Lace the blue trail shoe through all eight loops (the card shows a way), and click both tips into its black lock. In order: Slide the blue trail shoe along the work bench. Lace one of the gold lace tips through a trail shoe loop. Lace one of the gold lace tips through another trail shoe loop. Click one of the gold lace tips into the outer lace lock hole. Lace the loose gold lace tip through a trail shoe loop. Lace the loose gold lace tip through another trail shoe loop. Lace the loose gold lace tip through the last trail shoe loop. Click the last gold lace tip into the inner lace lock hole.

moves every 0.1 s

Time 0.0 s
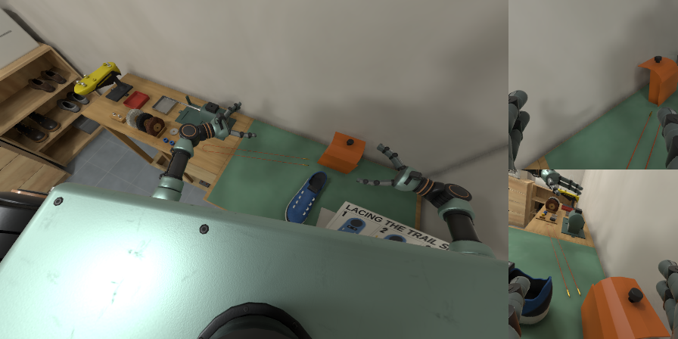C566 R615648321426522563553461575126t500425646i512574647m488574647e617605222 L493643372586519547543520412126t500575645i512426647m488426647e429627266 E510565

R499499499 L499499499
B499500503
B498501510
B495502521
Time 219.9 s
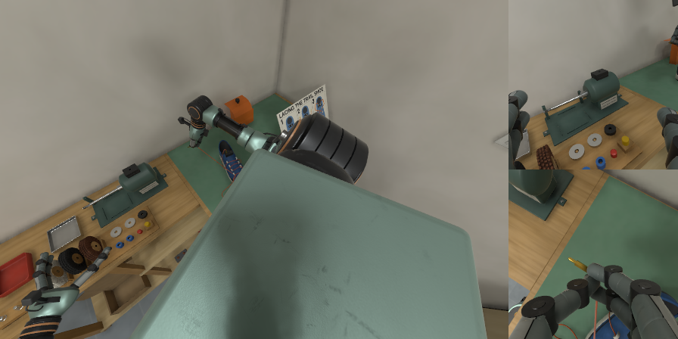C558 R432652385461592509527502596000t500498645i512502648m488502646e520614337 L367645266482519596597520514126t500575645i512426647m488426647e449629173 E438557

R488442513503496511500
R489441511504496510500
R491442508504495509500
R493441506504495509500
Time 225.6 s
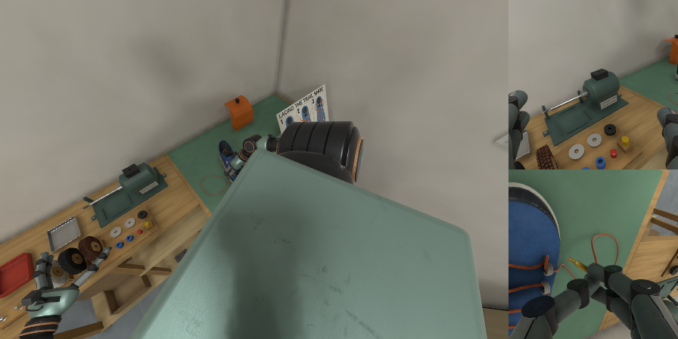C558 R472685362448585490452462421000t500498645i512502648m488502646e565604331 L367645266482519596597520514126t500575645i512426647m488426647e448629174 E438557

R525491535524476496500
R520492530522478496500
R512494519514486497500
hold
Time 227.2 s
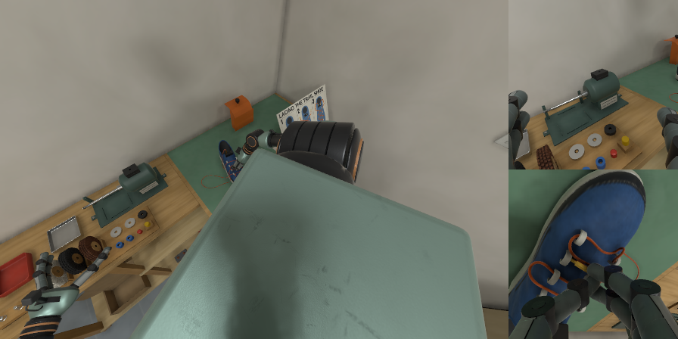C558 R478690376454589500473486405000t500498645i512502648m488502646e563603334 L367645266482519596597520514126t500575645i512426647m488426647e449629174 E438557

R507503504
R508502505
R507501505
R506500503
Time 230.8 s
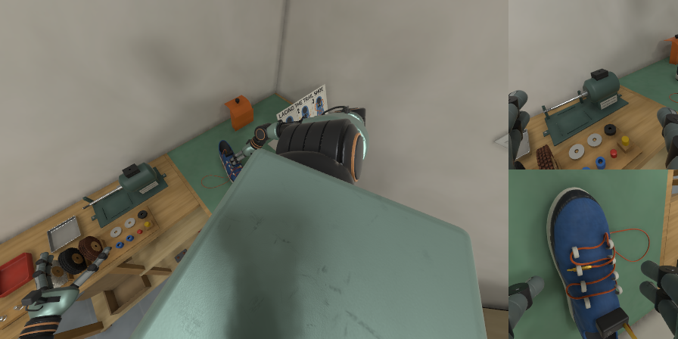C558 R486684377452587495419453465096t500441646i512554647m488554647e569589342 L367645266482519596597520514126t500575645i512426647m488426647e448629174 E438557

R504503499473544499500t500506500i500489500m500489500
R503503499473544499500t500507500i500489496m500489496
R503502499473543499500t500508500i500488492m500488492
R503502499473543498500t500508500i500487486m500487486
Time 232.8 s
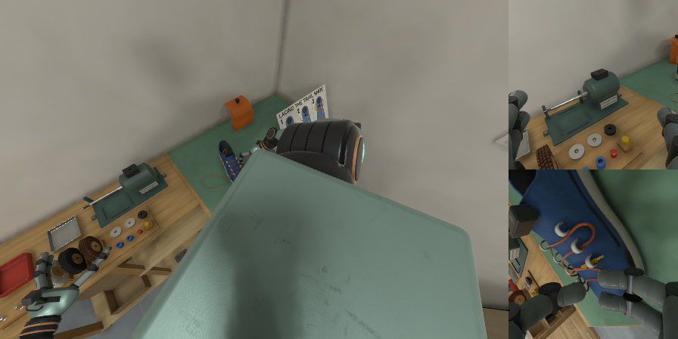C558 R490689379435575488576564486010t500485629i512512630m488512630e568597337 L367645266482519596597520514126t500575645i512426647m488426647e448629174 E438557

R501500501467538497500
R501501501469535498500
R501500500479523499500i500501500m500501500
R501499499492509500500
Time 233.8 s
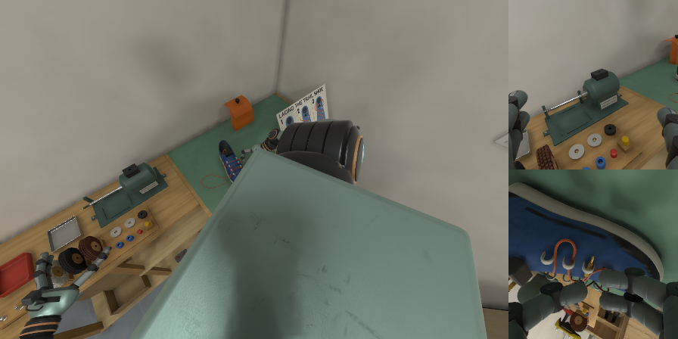C558 R490691380432572489561548437010t500486630i512513631m488513631e566600336 L367645266482519596597520514126t500575645i512426647m488426647e448629174 E438557

R490522506
R490515501
R493509499
R496505498
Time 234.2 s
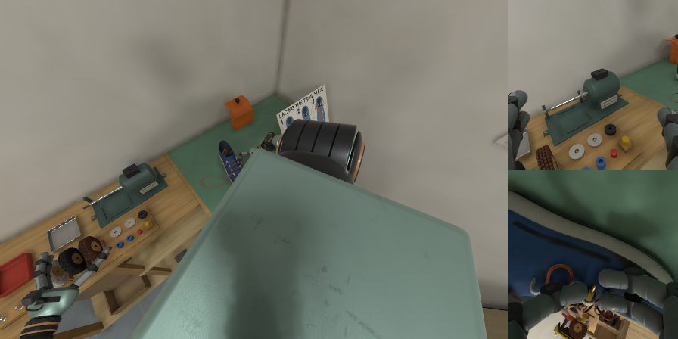C558 R486699382432572489561548437010t500486630i512513631m488513631e558608333 L367646266481519596597520514126t500575645i512426647m488426647e449629174 E438557

hold
hold
hold
R499499499t500500499
Rt500505499i500496500m500496500
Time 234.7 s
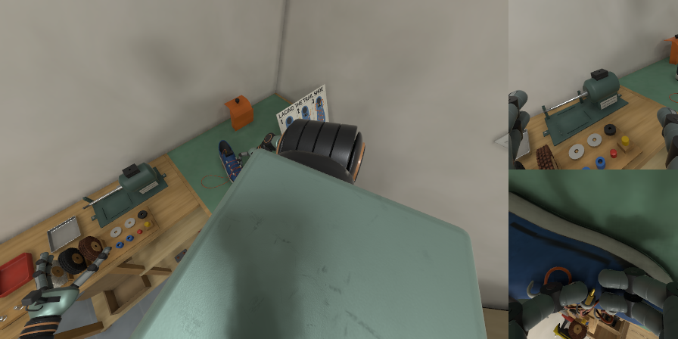C558 R485699382432573489561548437009t500486630i512513631m488513630e557609333 L367645266482519596597520514126t500575645i512426647m488426647e448629174 E438557

Rt500505500i500495500m500495500
Ri500495500
Rt500504500i500495500m500495500
Rt500504500i500495500m500495500
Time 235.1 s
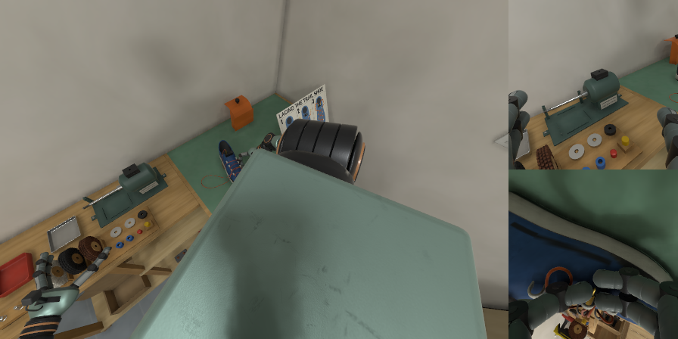C558 R485699382432573489561548437000t500491629i512508631m488508631e557609333 L367645266482519596597520514126t500575645i512426647m488426647e448629174 E438557

Rt500504500i500495500m500495500
Rt500504500i500495500m500501500
R500499499t500504500i500495500m500501499
Rt500505499
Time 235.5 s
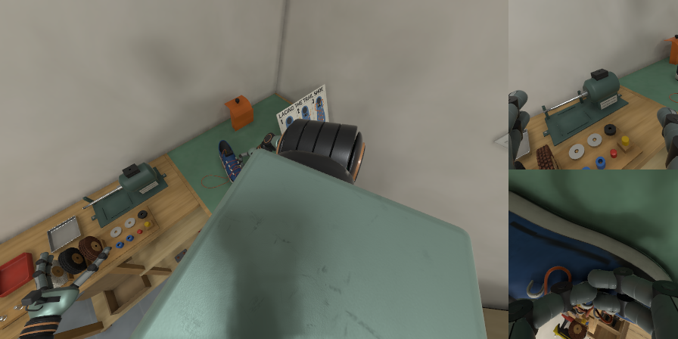C558 R485699382432573489561548437000t500495630i512503632m488507631e557609333 L367645266482519596597520514126t500575645i512426647m488426647e448629174 E438557

Rt500502498i500497498m500496499
Rt500503497i500496497m500494498
hold
R501498500503498498500
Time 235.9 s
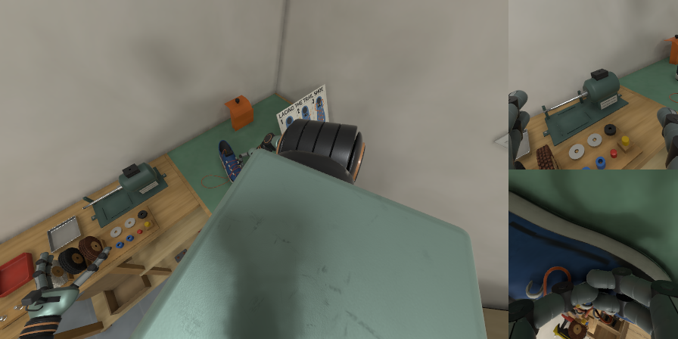C558 R485699382432573489562548437000t500495630i512503631m488506631e557609333 L367645266482519596597520514126t500575645i512426647m488426647e448629174 E438557

R502498502506496495500m500495498
R504498503509494493500t500504497i500496497
R504498501509493493500
R504499499509491492500
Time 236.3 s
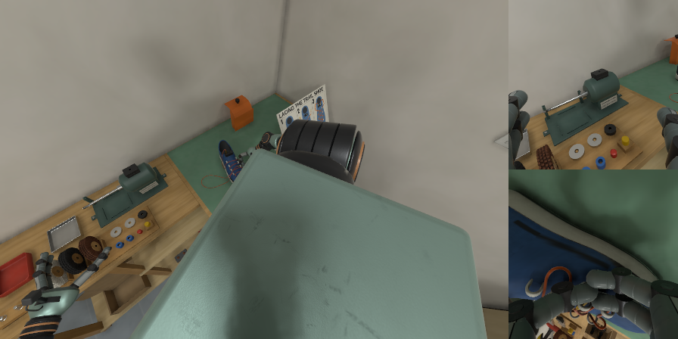C558 R487699383439579492570549448000t500495630i512502631m488505631e559607334 L367646266482519596597520514126t500575645i512426647m488426647e449629174 E438557

R503500498510491491500
R503500497511491491500t500503498i500497498
R502499498511491491500
R502497500511491491500m500497498
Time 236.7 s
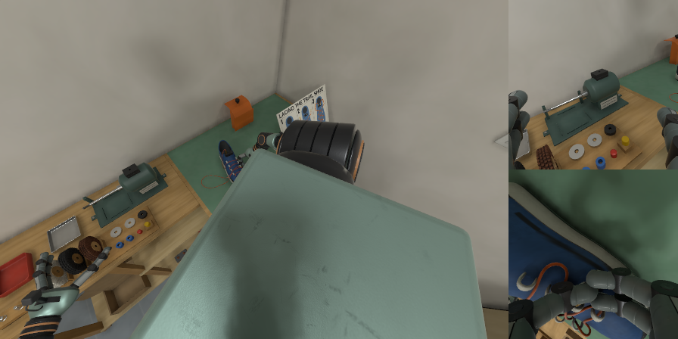C558 R488700383451587497582545465000t500495630i512502631m488504631e561606334 L367645266482519596597520514126t500575645i512426647m488426647e449629174 E438557

R502497501510493493500t500501499i500501499m500499499
R503498502507495495500t500503498i500497498m500497498
R504499503504498498500
R506500503
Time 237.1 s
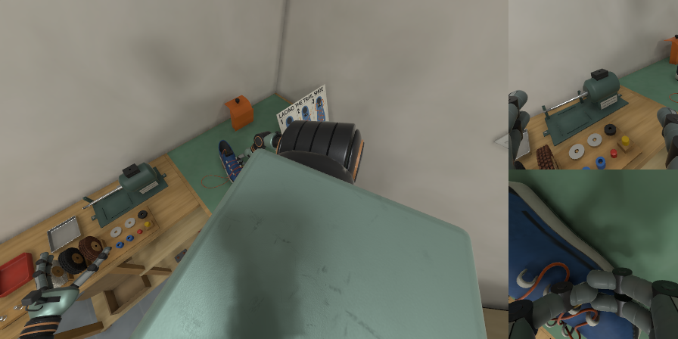C558 R489699384458590503587542475000t500495629i512503630m488504631e562605334 L367645266482519596597520514126t500575645i512426647m488426647e449629174 E438557

R508501503
R509501504
R510502505
R511503506
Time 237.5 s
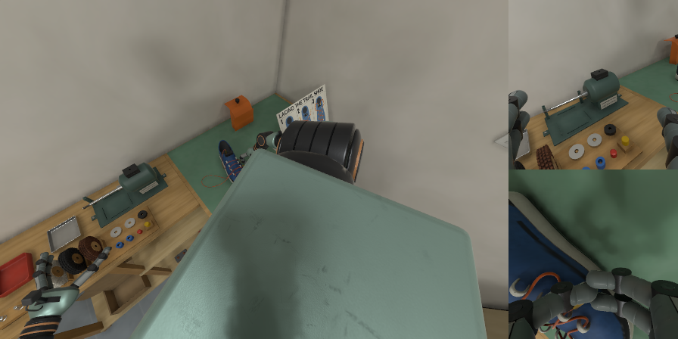C558 R492700386457590503587542475000t500495629i512502630m488504631e562604334 L367645266482519596597520514126t500575645i512426647m488426647e449629174 E438557

R513503506
R510502505
R506501502
hold
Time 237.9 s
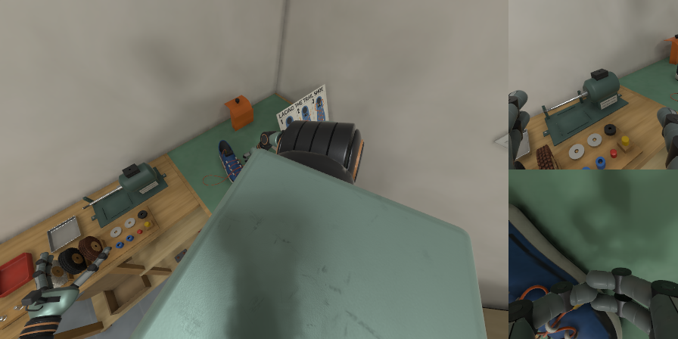C558 R496702388457590503587542475000t500495629i512502630m488504631e562604335 L367645266482519596597520514126t500575645i512426647m488426647e448629174 E438557

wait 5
R500498499
hold
hold
hold
R517506507499499490500
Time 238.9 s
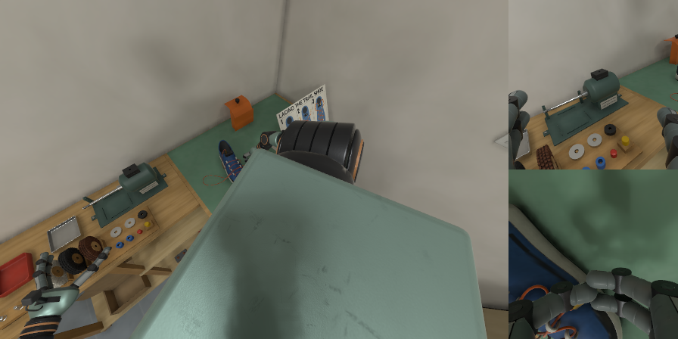C558 R496702388458591503588541476000t500495629i512502630m488504631e562604335 L367645266482519596597520514126t500575645i512426647m488426647e449629174 E438557

R533513515498499481500
R538514516497500479500
R535512512497501481500
R527509507497501484500
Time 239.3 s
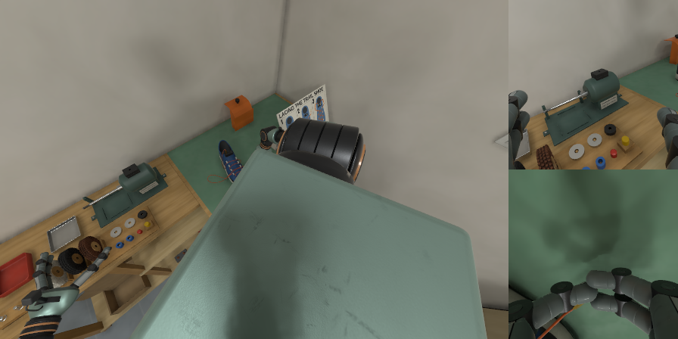C558 R511708394484599499595515474000t500495629i512502630m488504631e555606337 L367646266481519596597520514126t500575645i512426647m488426647e449629173 E438557

R517507503498501487500
R508507501499501491500
R500507500
R493508496
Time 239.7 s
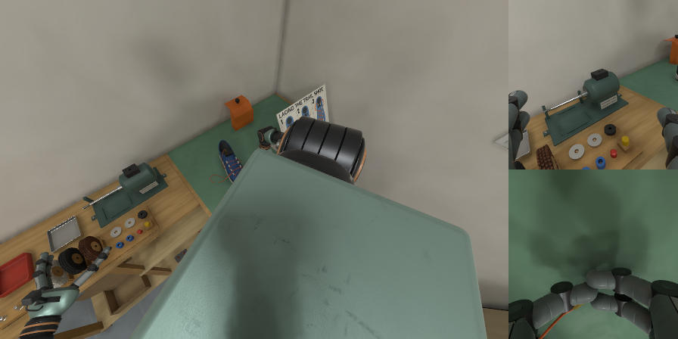C558 R514712395494600497596504473000t500495629i512502630m488504631e548609337 L367645266481519596597520515126t500575645i512426647m488426647e449629174 E438557

R489508493
R492505494
hold
hold
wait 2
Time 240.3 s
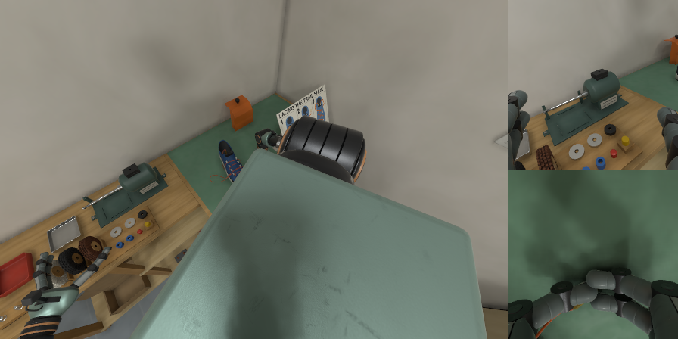C558 R511714393494600497596504473000t500495629i512502630m488504631e545611336 L367645266482519596597520514126t500575645i512426647m488426647e449629174 E438557

hold
Rt500500499i500501500m500500499
Rt500495500i500507500m500506500
Rt500491501i500511500m500509500
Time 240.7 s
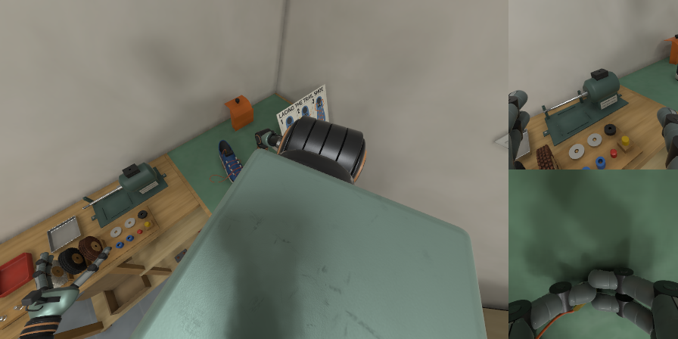C558 R511714393495600497596504473000t500492629i512505630m488507631e545611336 L367646266482519596597520514126t500575645i512426647m488426647e449629174 E438557

Rt500491501i500510500m500509500
Rt500494500
hold
Rm500501500
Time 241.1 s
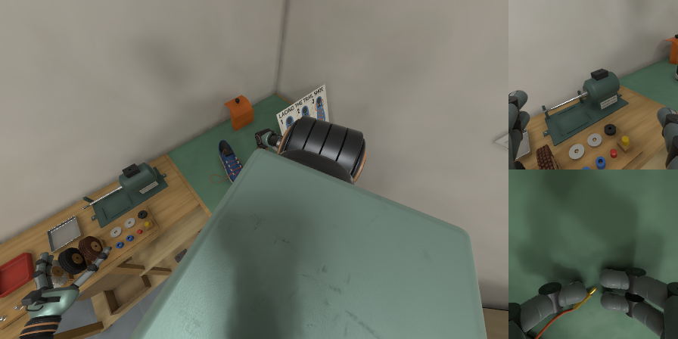C558 R511714393494600497596504473012t500485630i512514631m488514631e545611336 L367645266482519596597520514126t500575645i512426647m488426647e449629174 E438557

R500497499
R501490499
R501480500
R501465500
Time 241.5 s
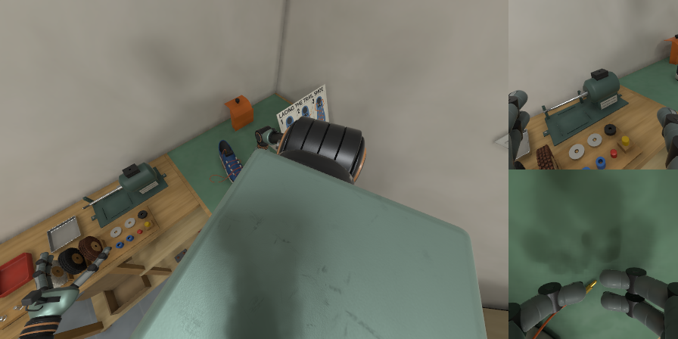C558 R512708394495600497596504473012t500485629i512514631m488514631e549610336 L367645266482519596597520514126t500575645i512426647m488426647e449629174 E438557

R500456498
R500467497
hold
R500498498
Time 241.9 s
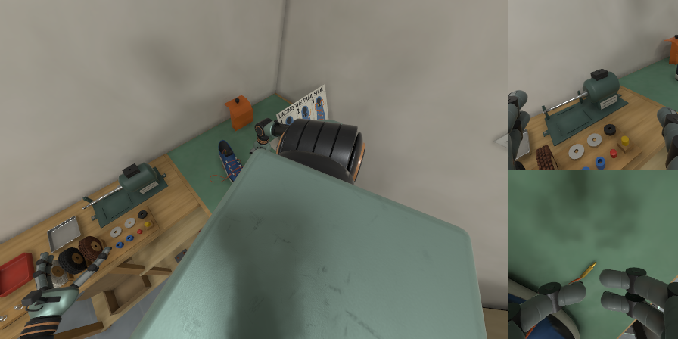C558 R511698393495600497596504473012t500485629i512514631m488514631e558602340 L367645266482519596597521514126t500575645i512426647m488426647e448629174 E438557

hold
hold
Rt500493507i500507507m500507507
Rt500476516i500525516m500525516
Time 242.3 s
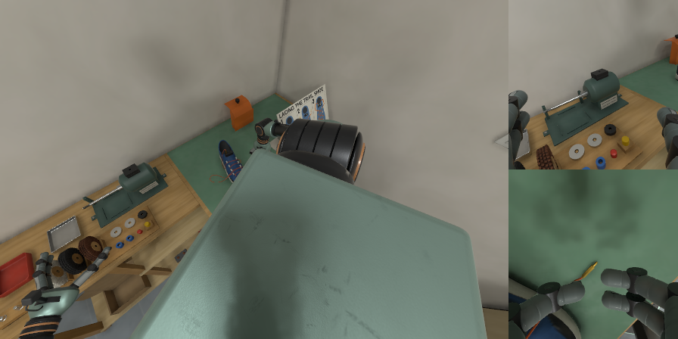C558 R511698393494600497596504473019t500481633i512517635m488517634e558602340 L367645266482519596597520514126t500575645i512426647m488426647e449629174 E438557

Rt500456517i500541517m500541517
Rt500450509i500548509m500547509
Rt500465502m500534502
Rt500479497i500520498m500520498
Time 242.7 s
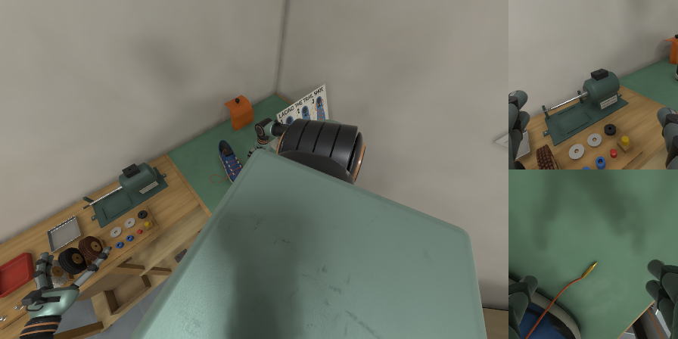C558 R511698393495600497596504473119t500430647i512566648m488566648e558602340 L367646266482519596597520514126t500575645i512426647m488426647e449629174 E438557

Rt500492498i500511498m500511498
Ri500506499
R500498499501497500500t500504499i500497499m500497499
R499499498501481501500t500512500i500488500m500489500
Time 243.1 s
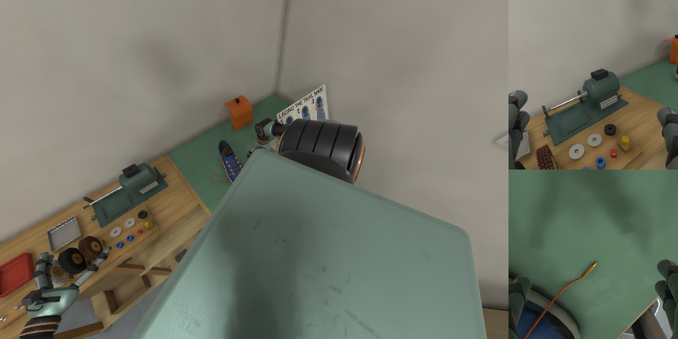C558 R511698393495600497597505477125t500428646i512570647m488570647e558602340 L367645266482519596597520514126t500575645i512426647m488426647e449629174 E438557

R498499498502462501500t500513500m500489500
R498499497503452501500t500511500i500489500m500489500
R498499497503451501500t500507500i500489500m500489500
R498500496503450501500t500505500i500489500m500489500
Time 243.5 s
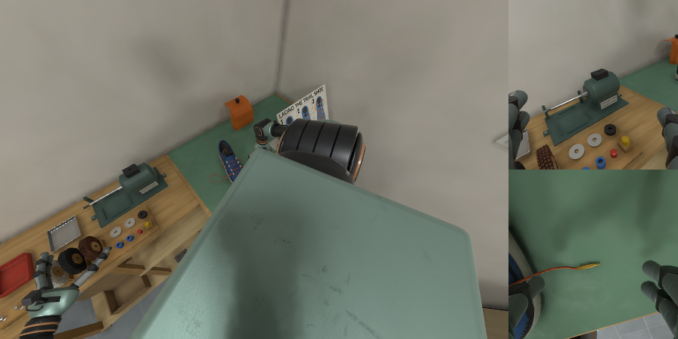C558 R510698393495600497591506541097t500442646i512556647m488556647e558602339 L367645266482519596597520514126t500575645i512426647m488426647e449629174 E438557

R498499497503450500500t500505500i500489500m500489500
R498499497503449500500t500506500i500489500m500489500
R498499497502450501500t500507500i500489500m500489500
R498500497502450501500t500508500i500489500m500489500
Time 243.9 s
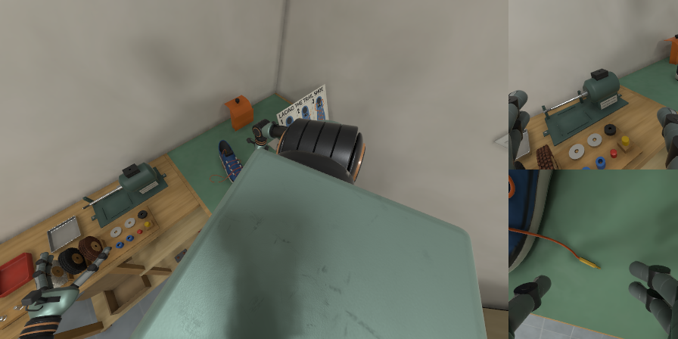C558 R509699392496600498542504591077t500449646i512543647m488543647e557603339 L367645266482519596597520514126t500575645i512426647m488426647e449629174 E438557

R498499497502450501500t500508500i500488500m500489500
R497499497502451500500t500509500i500488500m500488500
R497499497502450500500t500509500i500488500m500488500
R497499497502450500500t500509500i500487500m500487500
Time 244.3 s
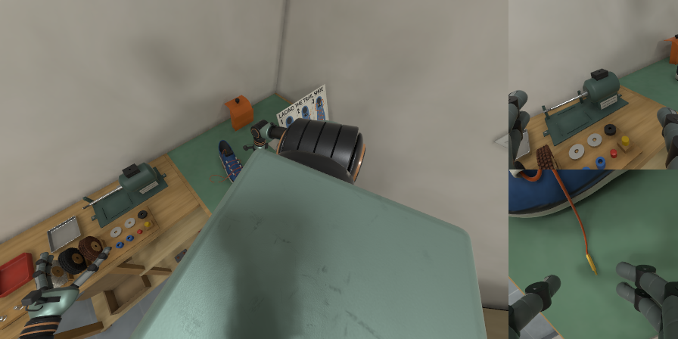C558 R508699391497600498473501596053t500459646i512529647m488530647e556604338 L367645266482519596597520514126t500575645i512426647m488426647e449629174 E438557

R498499498502450501500t500511500i500487500m500487500
R498499498502450501500t500512500i500488500m500487500
R498499497501450500500t500513499i500494499m500494499
R498499497501451500500t500513499i500495499m500495499
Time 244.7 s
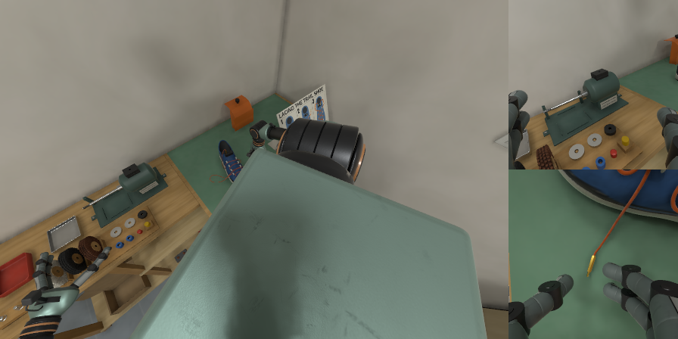C558 R507699391498600498418499557027t500473646i512517647m488517647e556605338 L367645266482519596597520514126t500575645i512426647m488426647e449629174 E438557

R498499498501450500500t500513500
R498499498502450500500t500502499i500496499m500495499
R497499497502450500500t500502500i500499500m500499500
R498499497501450500500t500503499i500499500m500499500
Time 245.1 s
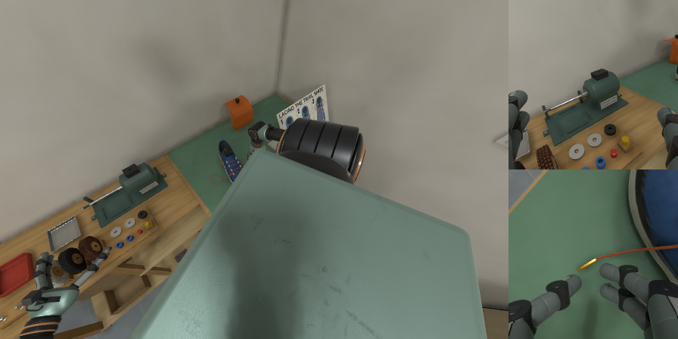C558 R506699390499600499401499489017t500480645i512514646m488514646e555606337 L367645266482519596597520514126t500575645i512426647m488426647e449629174 E438557

R498498498501451500500t500510498i500496499m500496499
R498498498501450500500t500501500i500501500m500500501
R498499497501450500500t500504499i500496499m500496499
R498499497501450499500t500498501i500502501m500503501
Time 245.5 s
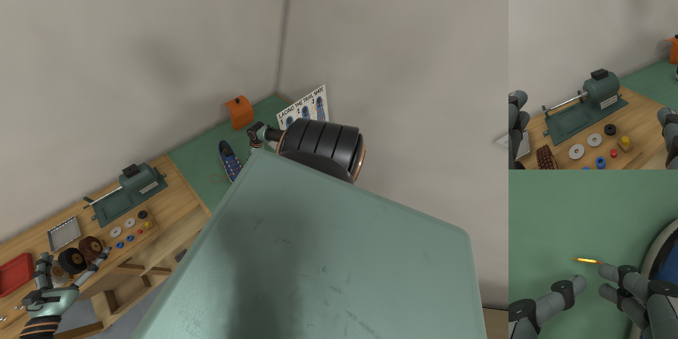C558 R505699390499600500431499428010t500485644i512513646m488512646e555606337 L367645266482519596597520514126t500575645i512426647m488426647e449629174 E438557

R498499498501453499500
R498498498500470500500
R499499499500487500500
hold
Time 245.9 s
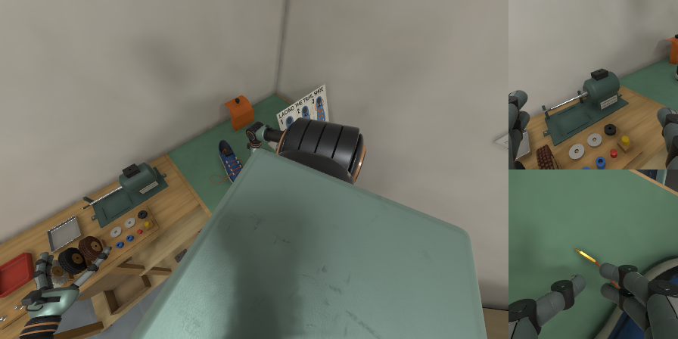C558 R504699390500600500461500408013t500484645i512514646m488515647e554607337 L367645266482519596597520514126t500575645i512426647m488426647e449629174 E438557

R501499499
R501501499500503500500
R502516500500516500500
R502532501500527500500
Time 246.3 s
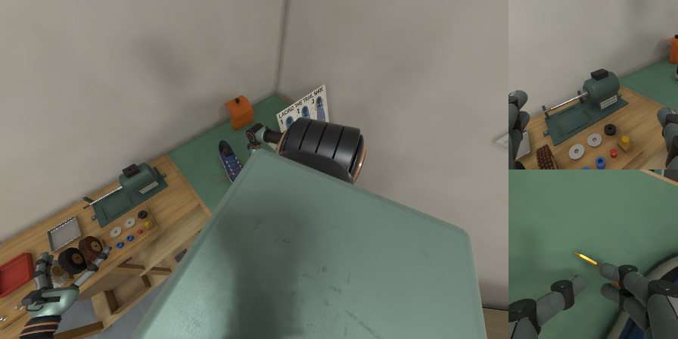C558 R505703390500600500449500414014t500484645i512514646m488515647e552608336 L367645266481519596597520514126t500575645i512426647m488426647e448629174 E438557

R502531500500522500500
R500517500
R501505499
R501501498
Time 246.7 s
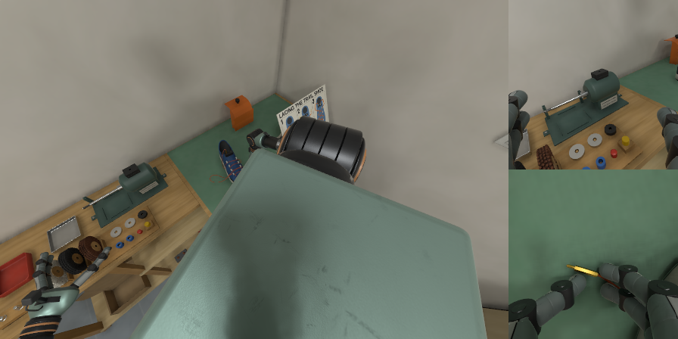C558 R505710390500600500438500422013t500484645i512514646m488515646e546613334 L367646266482519596597520514126t500575645i512426647m488426647e449629174 E438557

Ri500501500
hold
Rt500503500i500497500m500496500
Rt500504500i500496500
Rm500495500
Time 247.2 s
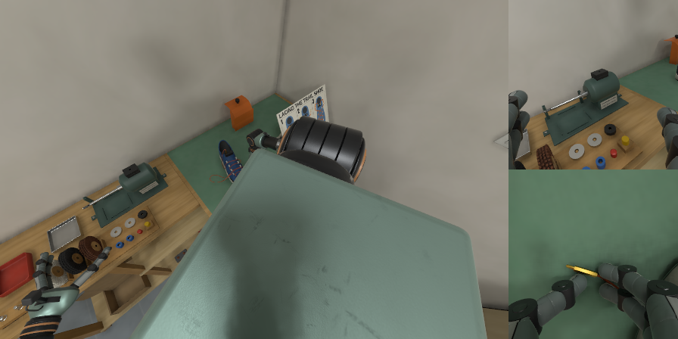C558 R505710390500600500438500422010t500486645i512513646m488512646e546613334 L367646266482519596597520514126t500575645i512426647m488426647e449629174 E438557

Rt500504500i500496500m500495500
Rt500504500i500496500m500496500
Ri500496500m500496500
Rt500504500i500496500m500496500
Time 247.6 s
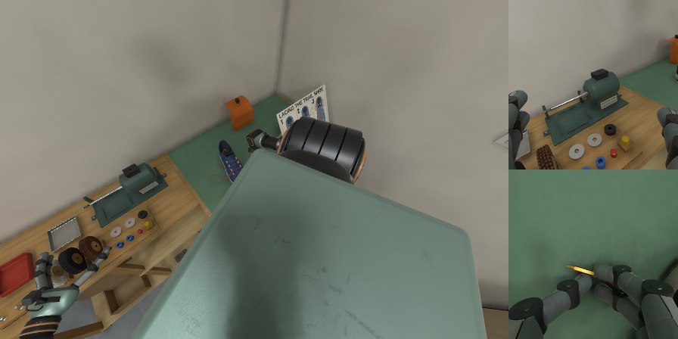C558 R505710390500600500438500422001t500490645i512508646m488508646e546613334 L367645266482519596597520514126t500575645i512426647m488426647e449629174 E438557

Rt500504500i500496500m500496500
hold
Rt500503499i500497499m500497499
Rt500511495i500491496m500491496
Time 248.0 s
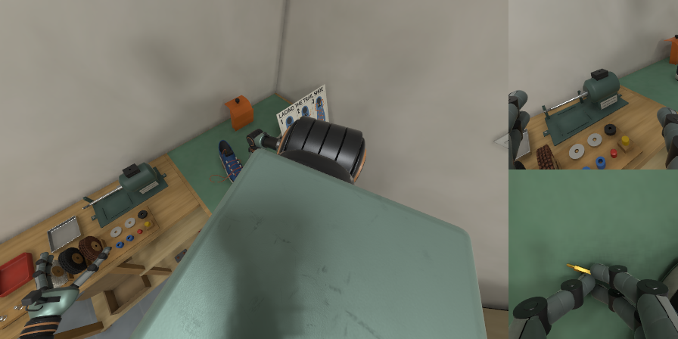C558 R505710390500600500438500422000t500493645i512505646m488504646e546613334 L367646266482519596597520514126t500575645i512426647m488426647e449629174 E438557

Rt500518490i500485493m500485493
Rt500518490i500485493m500485493
Rm500486493
hold
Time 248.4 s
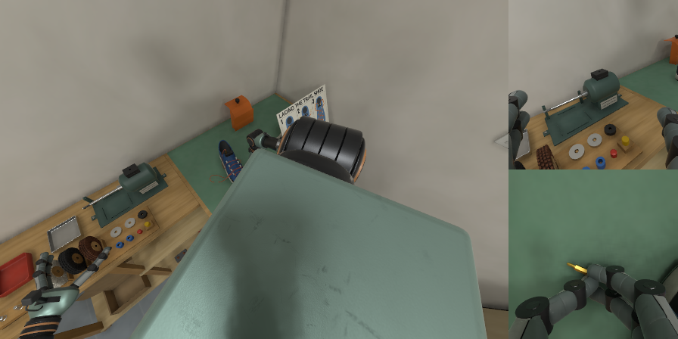C558 R505710390500600500438500422000t500497644i512502645m488501645e546613334 L367645266482519596597520514126t500575645i512426647m488426647e449629174 E438557

hold
R501486500
R501474500
R501478500
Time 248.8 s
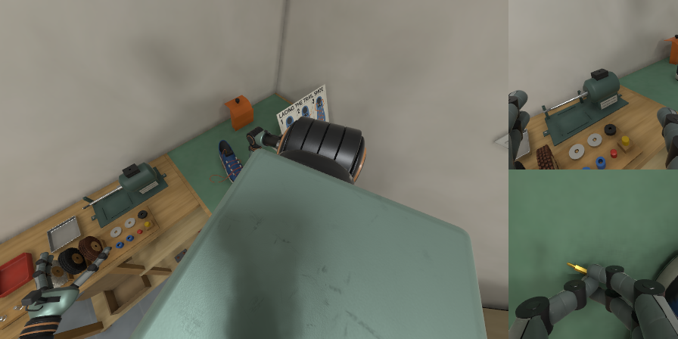C558 R505706390500600500438500421000t500497644i512502645m488501645e550611335 L367646266482519596597520514126t500575645i512426647m488426647e449629174 E438557

hold
hold
hold
hold
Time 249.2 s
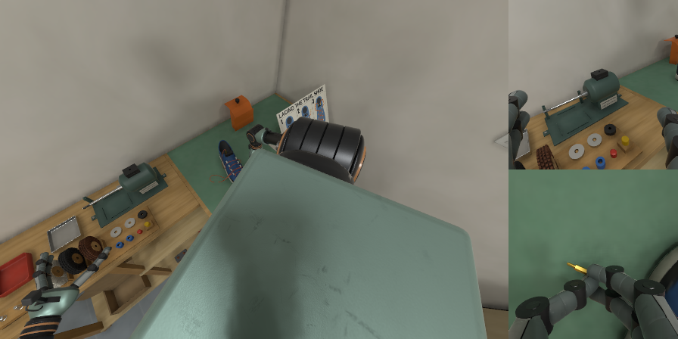C558 R505704390500600500438500421000t500497644i512502645m488501645e551610336 L367645266482519596597520514126t500575645i512426647m488426647e449629174 E438557

hold
R492481513504496499500
R484463528509493497500
R480452536511492496500
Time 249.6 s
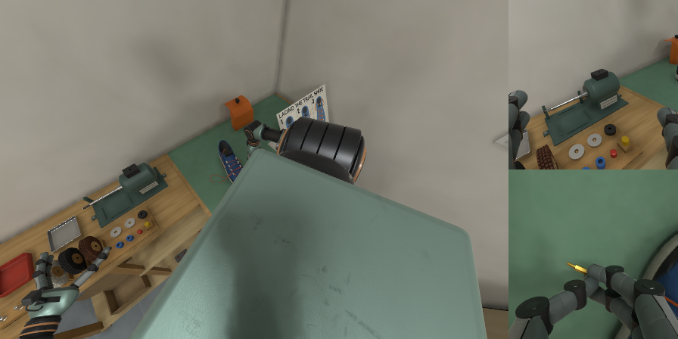C558 R502697396502600506442506419000t500497644i512502645m488501645e550608338 L367645266482519596597521514126t500575645i512426647m488426647e448629174 E438557

R482452534511492496500
R483451532512493496500
R485447532513493495500
R487446530513494495500
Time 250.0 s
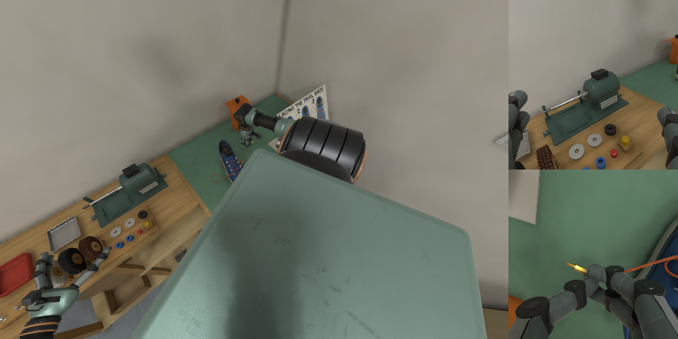C558 R495677410507597522452523415000t500497644i512502645m488501645e548603344 L367645266482519596597520514126t500575645i512426647m488426647e449629173 E438557

R488444529513495495500
R489443527513496496500
R490441525514497496500
R492440523514497495500
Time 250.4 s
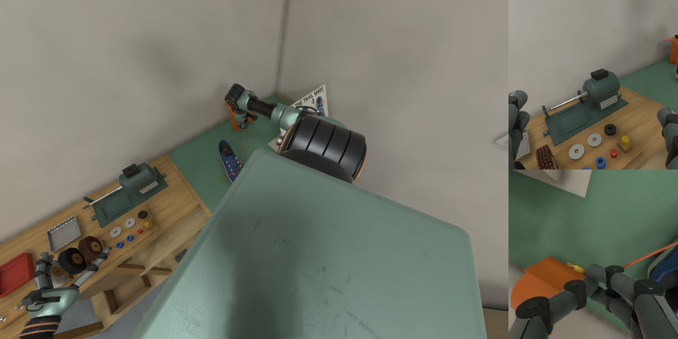C558 R490654422511591540459541419000t500497644i512502645m488501645e546596349 L367645266482519596597520514126t500575645i512426647m488426647e449629173 E438557

R494438522515498495500t500516491
R496437519515499496500
R498436516515500496500
R500436513515501496500
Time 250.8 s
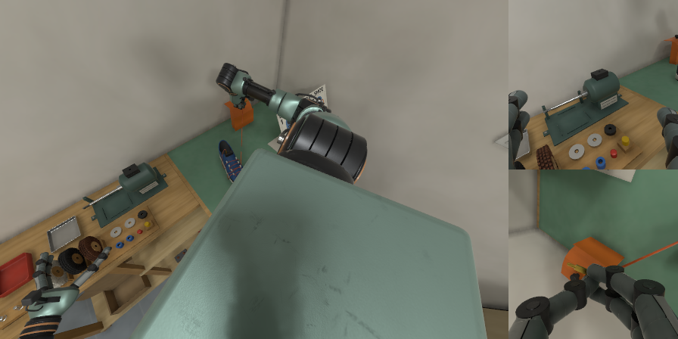C558 R489629431516580558464559428000t500497644i512502646m488501645e546590354 L367645266482519596597520514126t500575645i512426647m488426647e449629173 E438557

R500434512515501496500
R502435509515502497500
R504438506514503497500
R504460502510502498500
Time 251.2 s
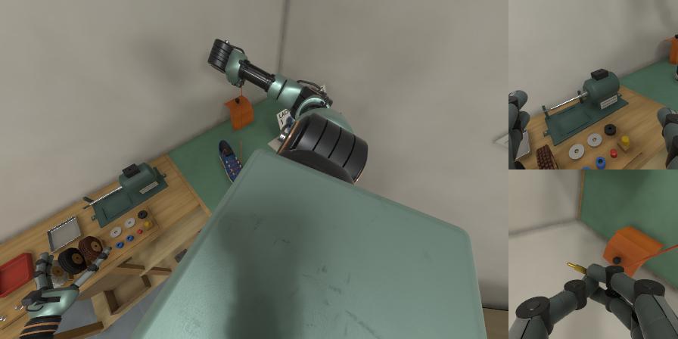C558 R489602436521566572465574443000t500497644i512502646m488501645e545583357 L367645266482519596597520514126t500575645i512426647m488426647e449629173 E438557

R502483500
hold
hold
R501500498
